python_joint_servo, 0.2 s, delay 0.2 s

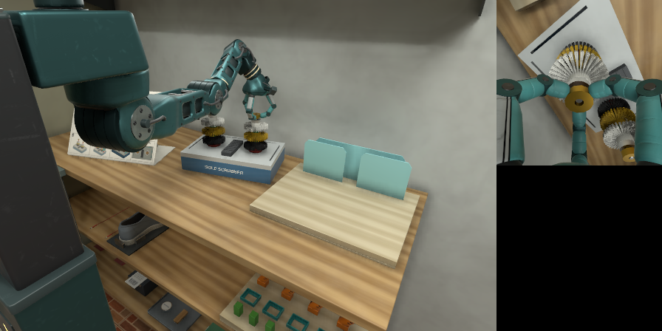R joints -16 77 41 -36 -97 -126, 691 106 1009, 0 0 -100, -65 76 0, 28, tips 0 -22 136, 19 11 135, -21 12 136. Torso joints 557. Base. Camera -215 -488 1366, 73 51 -45, 57 -82 0
arm.servo_j([-0.275, 1.338, 0.724, -0.625, -1.692, -2.206])
arm.gripper.move(0.028)
arm.move_thumb(0.000, -0.022, 0.136)
arm.move_index(0.019, 0.011, 0.135)
arm.move_middle(-0.021, 0.012, 0.136)
torso.move(0.557)
base.move(0.000, 0.000, 0.000)

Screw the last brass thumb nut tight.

arm.servo_j([-0.278, 1.361, 0.666, -0.645, -1.689, -2.158])
arm.gripper.move(0.030)
arm.move_thumb(0.000, -0.023, 0.136)
arm.move_index(0.020, 0.012, 0.136)
arm.move_middle(-0.022, 0.012, 0.136)
